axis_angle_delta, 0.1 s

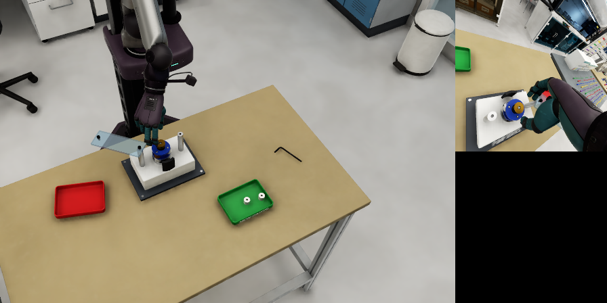R 506 -102 182, -1 1 -100, 78 -62 -2, 46, tips 15 16 124, 24 78 125, 6 78 126, -10 40 66, -21 39 60. Base. Camera 1347 -325 1255, -52 29 -80, 43 90 5

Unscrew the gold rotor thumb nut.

position: 0.6 0.6 -2.8; rotation: -0.05 -0.05 -1.00 16.0; gripper: 4.6; thumb: 0.0 -0.1 0.0; index: 0.0 0.0 -0.1; middle: 0.0 0.0 0.0; ring: 0.0 0.0 0.0; little: 0.0 0.0 -0.1
base: 0.0 0.0 0.0
